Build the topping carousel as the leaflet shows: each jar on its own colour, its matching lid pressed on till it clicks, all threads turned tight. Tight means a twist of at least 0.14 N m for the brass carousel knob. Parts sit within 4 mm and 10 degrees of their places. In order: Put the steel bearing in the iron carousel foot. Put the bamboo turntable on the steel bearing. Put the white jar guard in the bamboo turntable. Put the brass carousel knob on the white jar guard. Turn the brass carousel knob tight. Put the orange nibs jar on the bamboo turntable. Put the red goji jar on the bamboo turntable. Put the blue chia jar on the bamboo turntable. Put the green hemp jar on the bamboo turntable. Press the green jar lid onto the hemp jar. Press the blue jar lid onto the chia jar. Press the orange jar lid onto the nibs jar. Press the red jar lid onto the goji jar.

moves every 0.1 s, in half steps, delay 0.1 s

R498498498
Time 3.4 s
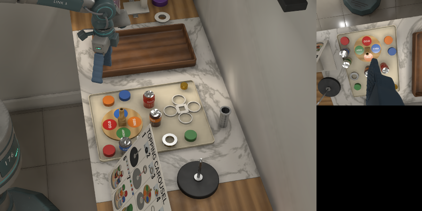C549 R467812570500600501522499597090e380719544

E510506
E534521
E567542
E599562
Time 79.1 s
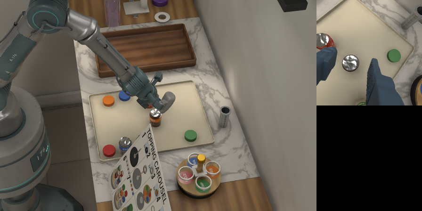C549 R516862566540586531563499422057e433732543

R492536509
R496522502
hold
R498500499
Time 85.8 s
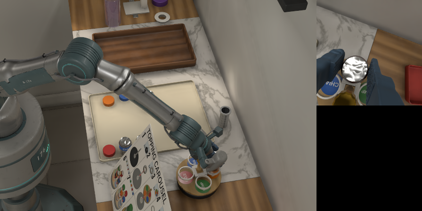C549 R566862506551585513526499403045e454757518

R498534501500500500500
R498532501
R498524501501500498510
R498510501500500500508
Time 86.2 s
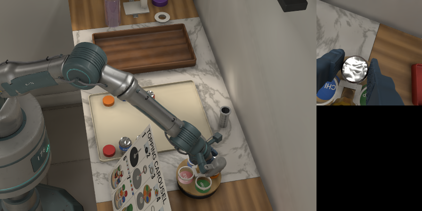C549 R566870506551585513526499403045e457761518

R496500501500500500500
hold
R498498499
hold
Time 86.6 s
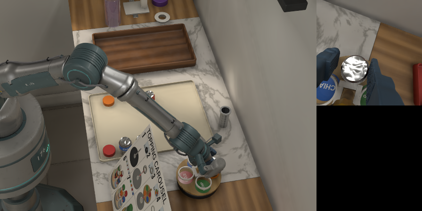C549 R566870506551585513526499403053e457761518

hold
hold
R498478499
R499456498
R499430498
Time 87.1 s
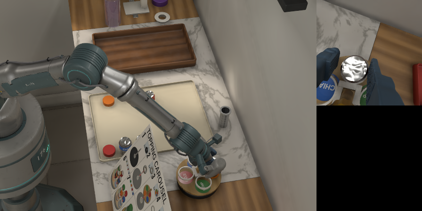C549 R566868506551585513526499403053e456760518

R495414503500500500504
R483412522499496504500
R469426545495492509500
R453458568492490512500
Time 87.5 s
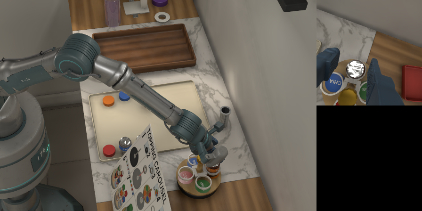C549 R565853507550585513527499404054e451752520

R444490583493488515500
R441510587493488514500
R442520585492488514500
R440522586494486515500
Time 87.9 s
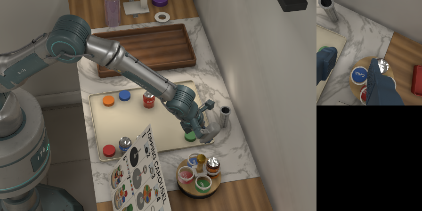C549 R552849526539591512536497407057e445742531

R440522585493486515500
R440520582493488514500
R439522583493488517500
R441522584493486517500
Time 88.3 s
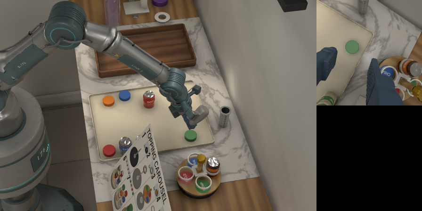C549 R541854542530595510544496410057e443740538

R441522584494486515500
R440522583493488515500
R440522583493488515500
R441522581493486514500
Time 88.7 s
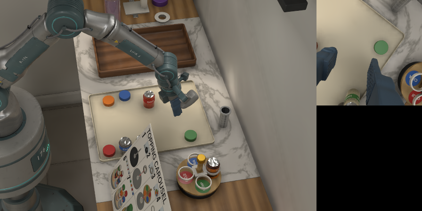C549 R528860561518598507553496415057e441739548

R441522581494486515500
R440520580494488515500
R444520576495490514500
R453520562496490512500
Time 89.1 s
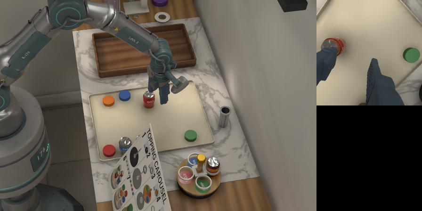C549 R516865579507600502561497421057e441740559

R465522546498492509500
R479524524499496504500
R491522508
R497512500
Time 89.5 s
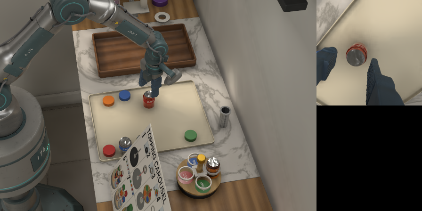C549 R508871590500600499566499425057e442743566

R497502500501500501500
hold
R497496497
hold
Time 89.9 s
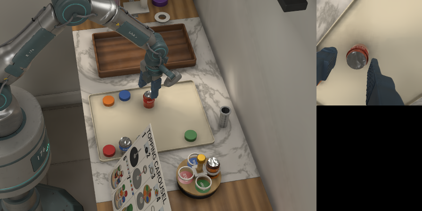C549 R508873590499600499566500425057e442744566

hold
hold
R498496496
hold
hold
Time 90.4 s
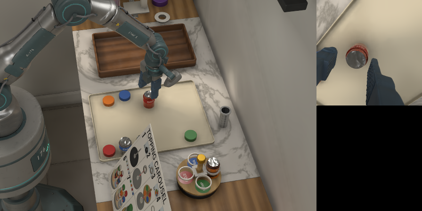C549 R508872590499600499566500425057e442744566

hold
R496510499
R494524500501500498500
R494532500
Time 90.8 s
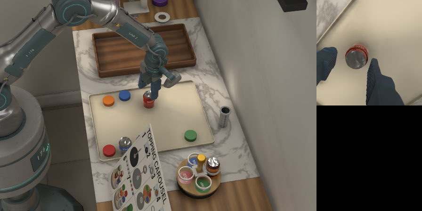C549 R508874590500600500566500425057e443744566

R496530499
R496526499
R496516502
R496506502
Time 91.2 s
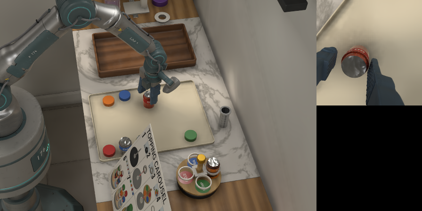C549 R507881590500600500566500425057e446747567

hold
hold
R497498497500500500484
hold
hold
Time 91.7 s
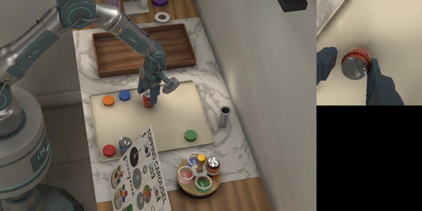C549 R507882590500600500566500425057e446748568

hold
hold
hold
R498496499500500500494
hold
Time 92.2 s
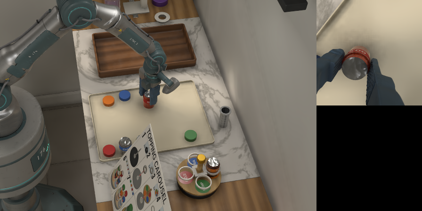C549 R507882590500600500566500425045e446748568

hold
hold
R498476499
R500452494
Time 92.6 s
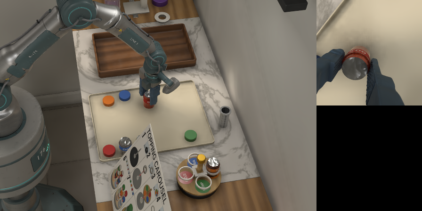C549 R507882590500600500566500425045e446748568

R504426480500504500500
R510414461500506500500
R519420438500508500500
R527438415500512500500
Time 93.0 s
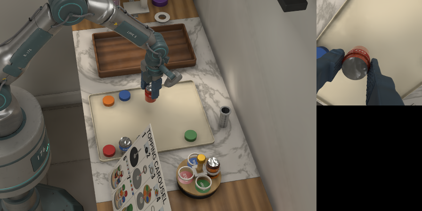C549 R510864582500600500563500422045e440739561

R531452404500514500500
R533460402500514500500
R533460400498514499500
R532460400498514499500
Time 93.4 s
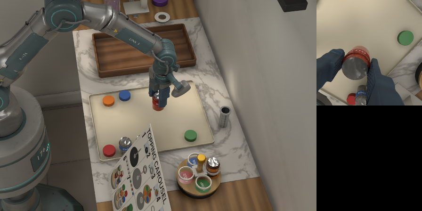C549 R517855561500600500554500416045e439737550

R532460402500514500500
R533462400499514502500
R531462400497514501500
R532460402498514499500
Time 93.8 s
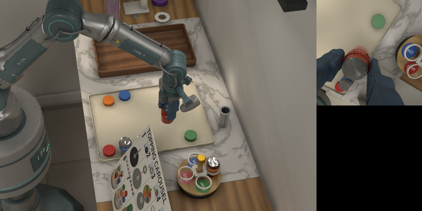C549 R524848542499600501546501411045e441738542

R531460402498514499500
R531462400498514499500
R532464401500514500500
R533468403500514500500
